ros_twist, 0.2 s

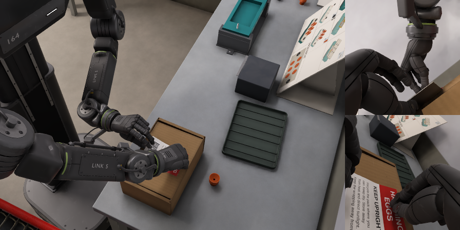R 527 36 101, 9 24 -97, 33 91 26, 0, tips 15 40 102, 20 43 106, 6 38 103, -8 36 47, -19 35 43. L 434 23 116, 89 10 -44, -44 -4 -90, 20, tips 13 -23 104, 20 -55 105, 5 -55 105, -9 -34 55, -18 -33 50. Base. Camera 797 -353 989, -34 46 -82, 80 60 0

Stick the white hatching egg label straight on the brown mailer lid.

right_twist: {linear: {x: 0.000, y: 0.000, z: 0.000}, angular: {x: 0.00, y: 0.00, z: 0.00}}
right_gripper: {position: 0.000}
right_thumb: {thumb_x: 0.004, thumb_y: 0.031, thumb_z: -0.020}
right_index: {index_x: -0.004, index_y: -0.014, index_z: -0.008}
right_middle: {middle_x: -0.006, middle_y: -0.010, middle_z: -0.006}
right_ring: {ring_x: 0.000, ring_y: 0.000, ring_z: 0.000}
right_little: {little_x: 0.000, little_y: 0.000, little_z: 0.000}
left_twist: {linear: {x: -0.065, y: -0.016, z: 0.003}, angular: {x: 0.00, y: 0.00, z: 0.00}}
left_gripper: {position: 0.020}
left_thumb: {thumb_x: 0.000, thumb_y: 0.000, thumb_z: 0.000}
left_index: {index_x: 0.000, index_y: 0.000, index_z: 0.000}
left_middle: {middle_x: 0.000, middle_y: 0.000, middle_z: 0.000}
left_ring: {ring_x: 0.000, ring_y: 0.000, ring_z: 0.000}
left_little: {little_x: 0.000, little_y: 0.000, little_z: 0.000}
cmd_vel: {linear: {x: 0.000, y: 0.000}, angular: {z: 0.00}}
